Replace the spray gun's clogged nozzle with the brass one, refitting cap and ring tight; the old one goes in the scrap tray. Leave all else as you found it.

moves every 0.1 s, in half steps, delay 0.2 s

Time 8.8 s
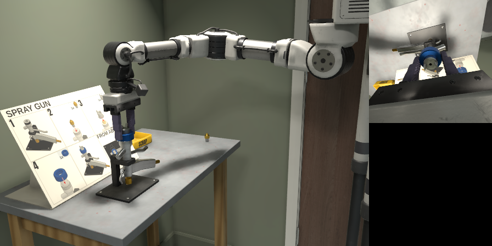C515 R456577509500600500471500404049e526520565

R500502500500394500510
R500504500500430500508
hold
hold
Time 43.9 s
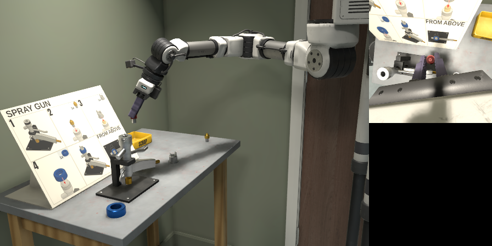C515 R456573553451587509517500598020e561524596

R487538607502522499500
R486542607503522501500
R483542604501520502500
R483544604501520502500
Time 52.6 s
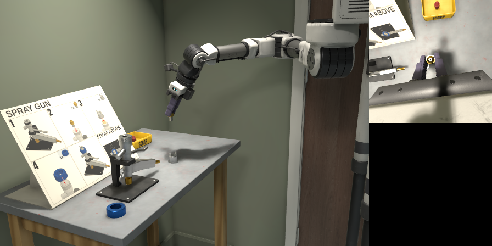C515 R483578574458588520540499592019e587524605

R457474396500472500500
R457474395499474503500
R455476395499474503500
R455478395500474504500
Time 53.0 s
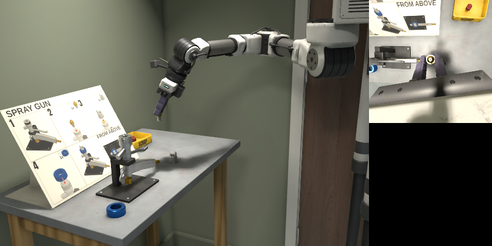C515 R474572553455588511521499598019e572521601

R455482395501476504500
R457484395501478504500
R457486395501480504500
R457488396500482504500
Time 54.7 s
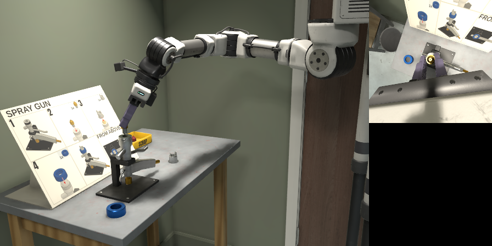C515 R455570509449586498493498600019e540520581

R500520500
R500516500
hold
R500504500
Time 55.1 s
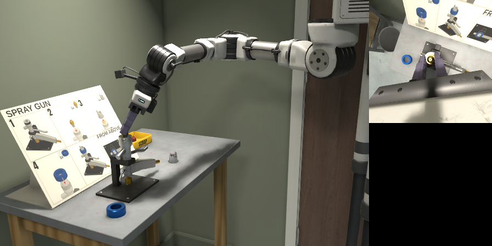C515 R454575509449586498493498600019e540523581

hold
hold
R500504500500500500524
hold
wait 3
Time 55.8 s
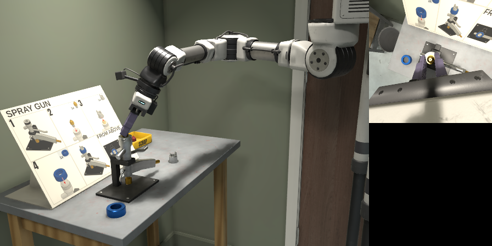C515 R455575509448586498493498600019e540523581

hold
hold
hold
hold
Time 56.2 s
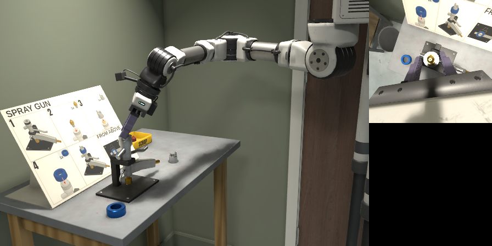C515 R455576509449586498493498600043e540523581

hold
R509484501
R520468503
R535464513500502500500
R544476522499506498500
R558496542499510498500
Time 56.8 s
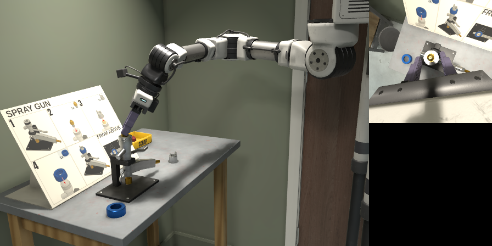C515 R457572510449586498493498600043e542520583

R570516562499514496510
R571532576499520496500e574506551
R565544583499522496500e578512548
R557554584499524498500
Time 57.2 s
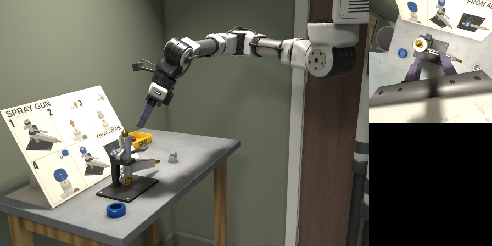C515 R470572519450586502501499600043e554520592

R550558584499524498500
R544562584499524498500
R538566586499524498500
R534570586499524498500
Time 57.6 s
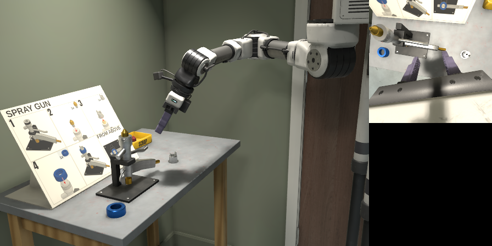C515 R481583537452587509518499598053e570525600

R527572584499524498500
R522572582500520500500
R515568575500516500500
R508552557500510500500
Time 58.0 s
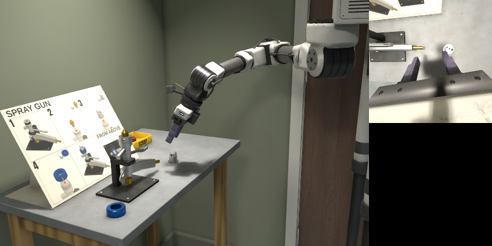C515 R488597554455588517534500594053e583533604

R502534535500506500500
R500518517
hold
hold
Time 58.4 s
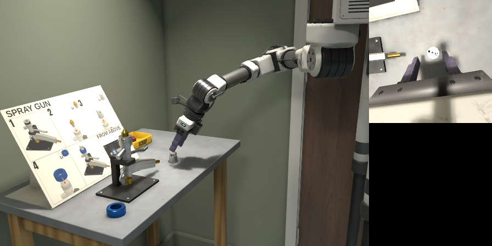C515 R490607565456588519540500592053e588538604

hold
R496514501
R491528503e488510496
R487538505
R485536506
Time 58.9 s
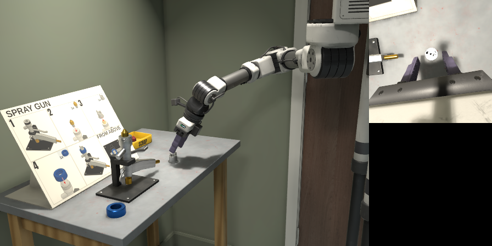C515 R489609565456588520540500591053e587539604

R491530503
R494518502
R496508501
hold
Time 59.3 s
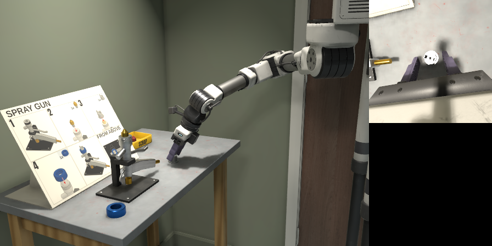C515 R487616566456588520540500592053e585542603

hold
hold
R502500499500500500460
R502500499500500500460
R500500500500500500460
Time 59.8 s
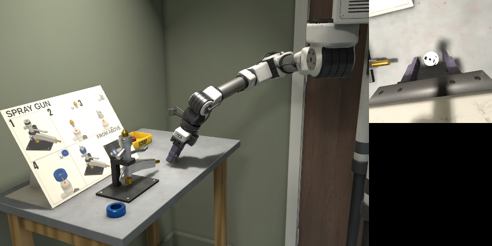C515 R486616566456587520540500592053e585542603

hold
R500500500500500500460
R500500500500500500471
hold
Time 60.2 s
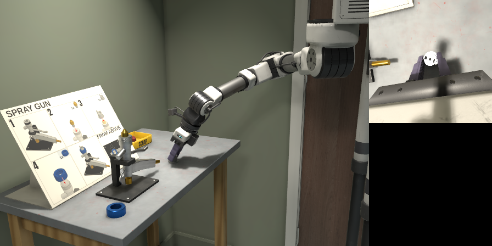C515 R486616566456587520540500592028e585542603

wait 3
R500486500
R499468498
R497444492500498500500
R490426485500494500500
R481412466499488498500
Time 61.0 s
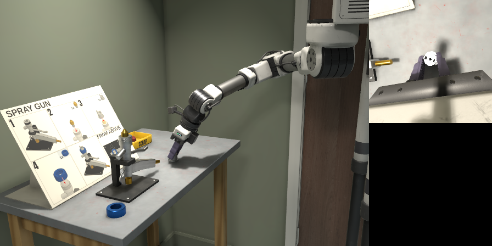C515 R486612566456587519540500592028e585539604

R474404452499484498500e464438496
R467402440499482498500
R462406433500480500500
R460416425500478500500
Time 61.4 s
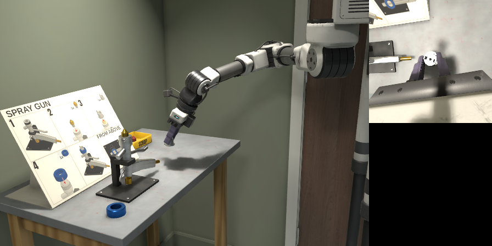C515 R482594559455588515532500595028e578527603

R456422422500478500500
R453428415500478500500
R450436410500478500500
R447448404500478500500
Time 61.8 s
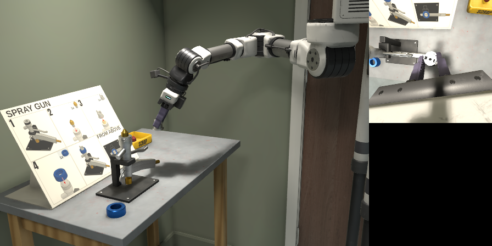C515 R474576543453588508517500599028e565519598

R445458403499480503500
R446474401499482503500
R447488404499486503500
R460502425501490502500
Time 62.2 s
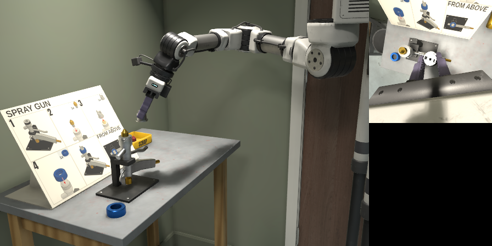C515 R462566523452588501502500600028e549515588

R474508452501494502500
R488506479
hold
hold
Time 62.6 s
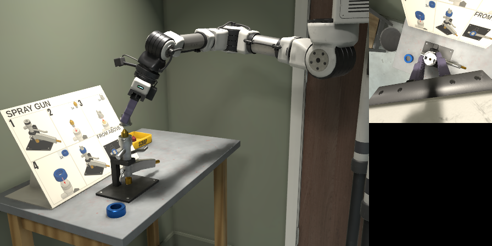C515 R455566509452588498496500600028e540516580

hold
R500512500499498498500
R500526500499496498500
R500532500
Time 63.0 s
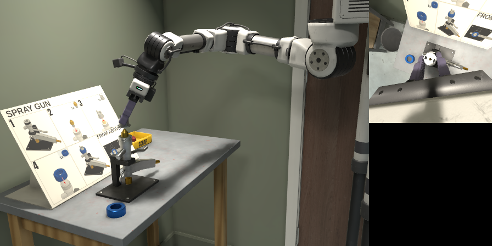C515 R455567509452588498495500600028e540516580

R502530499
R502522499
R500516500
hold
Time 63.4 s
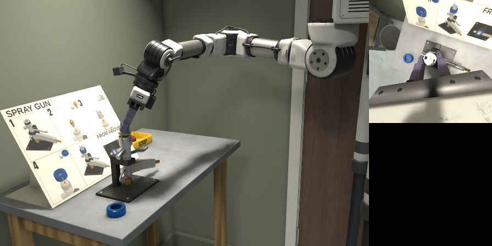C515 R455573509452588497494500600028e539519581

R500504500
hold
hold
R500504500499500498524
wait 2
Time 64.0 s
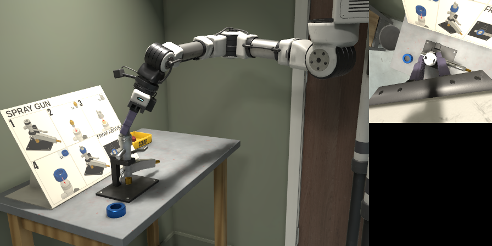C515 R455574509452588497494500600028e539520581

hold
hold
hold
hold
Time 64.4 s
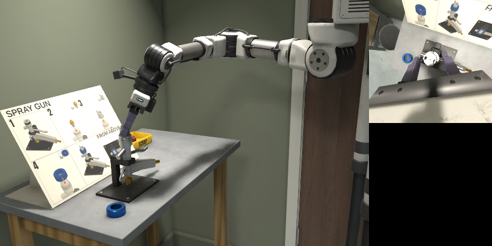C515 R455574509453588497494500600052e539520581

hold
R504490500
R511478502
R520464503
R523458500502498499500
R520454490506492498500
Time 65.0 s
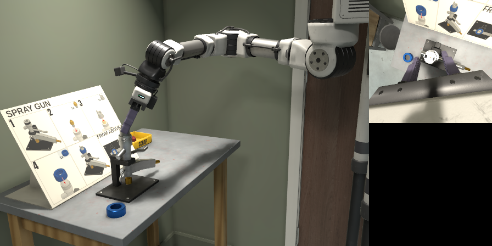C515 R457570509452588497494501600052e541518582

R512458476509484495500
R500468455512476491500
R491482435517466489520
R481506420522454485500
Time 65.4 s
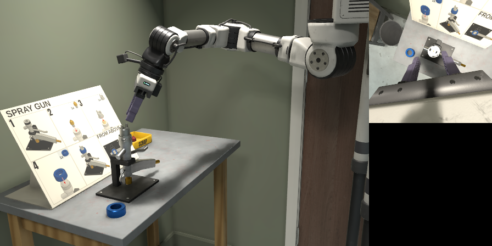C515 R460562505456590497484495599052e539512579

R476532413525442482500
R476560419527432479500
R479578427526424478500
R484594440523420476500
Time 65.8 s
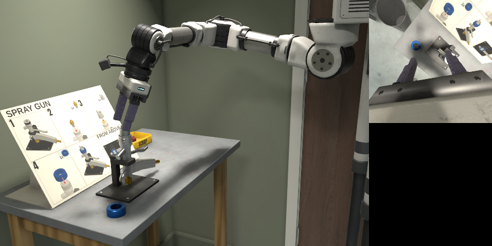C515 R455567488468595498446484583072e526511562

R488602451519418476500
R491608465515420477500
R495610474511426479500
R497608482506434483500
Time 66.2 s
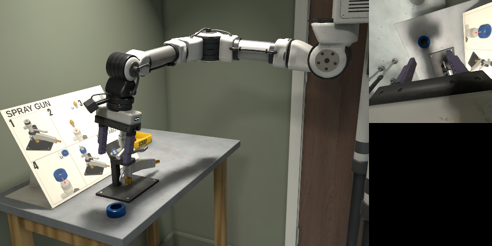C515 R452588477487599499408488537072e517522547

R500600489503446484500
R502576495502462489500
R501550497502478495500
R500524500
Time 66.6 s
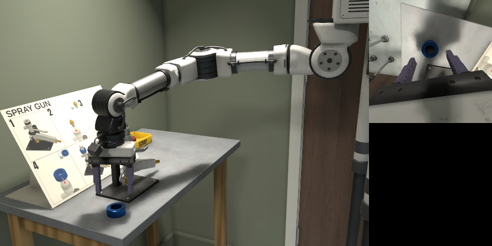C515 R452608475500600500400500499072e514533538

R500508500500498500500
hold
hold
R500510500
R499524503
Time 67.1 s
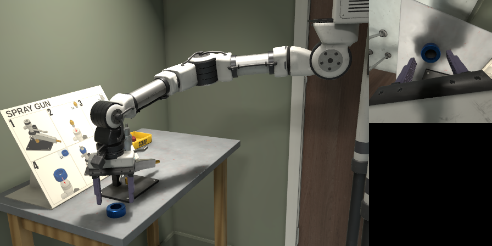C515 R452611475500600500400500495072e514535537

R499532503
R500532500
R499524498
R500516500
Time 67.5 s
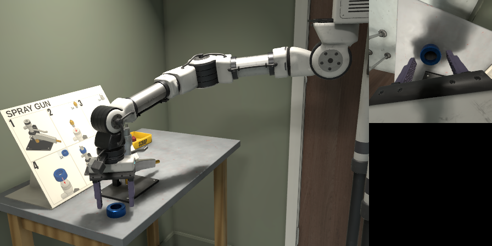C515 R452616475500600500400500495072e514538536

hold
R500502500
hold
hold
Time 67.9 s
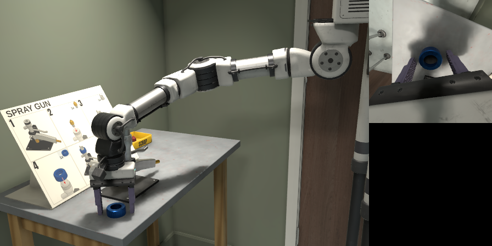C515 R452619475500600500400500495072e514539536

R500500500500500500460
R500500500500500500460
R500500500500500500460
hold
R500500500500500500460
R500500500500500500460
R500500500500500500490
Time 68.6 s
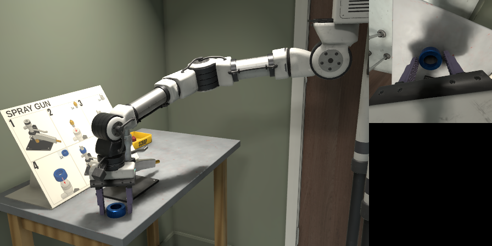C515 R452619475500600500400500495049e514539536

R500500500500500500490
R500500500500500500490
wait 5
R500484500
R500468500500498500500
R500446500500486500500
R501432502500472500500
